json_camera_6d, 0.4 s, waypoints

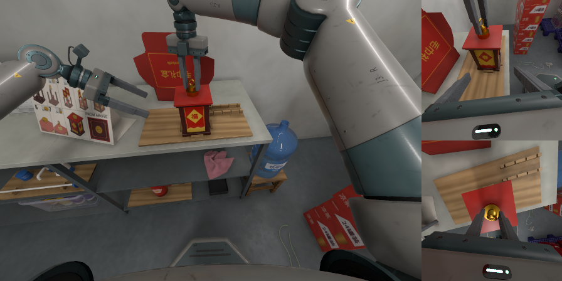R -77 -220 569, 0 67 74, 96 21 -19, 40. L -254 -142 538, 72 24 65, 33 71 -63, 128. Base. Camera 1350, 0 -67 -74
{"right": {"position": [-0.077, -0.220, 0.569], "rotation": [0.288, -0.711, 0.642, 0.958, 0.215, -0.192], "gripper": 0.040}, "left": {"position": [-0.254, -0.142, 0.538], "rotation": [0.608, -0.666, -0.432, 0.326, 0.706, -0.629], "gripper": 0.128}, "base": [0.000, 0.000, 0.000]}

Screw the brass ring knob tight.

{"right": {"position": [-0.077, -0.221, 0.568], "rotation": [-0.649, -0.565, 0.510, 0.761, -0.485, 0.431], "gripper": 0.040}, "left": {"position": [-0.254, -0.142, 0.538], "rotation": [0.608, -0.666, -0.432, 0.326, 0.706, -0.629], "gripper": 0.128}, "base": [0.000, 0.000, 0.000]}
